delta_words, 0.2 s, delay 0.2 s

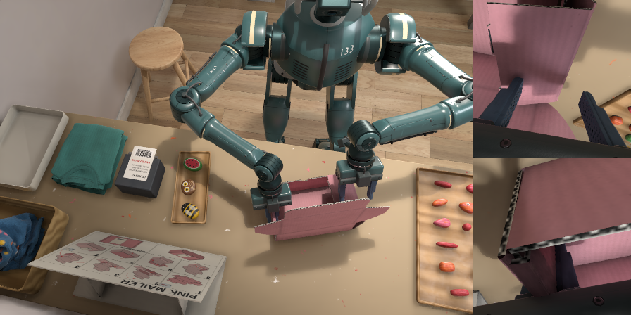R 33 1093 329, 5 92 -39, 99 0 13, 9. L 264 997 359, 5 91 -42, 99 0 11, 68. Base. Camera 1114, -6 90 44, 100 7 0

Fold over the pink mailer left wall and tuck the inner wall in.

R down 18 tipnear 1 close 1 L left 32 down 37 near 4 tipaway 0 close 6 B500500500
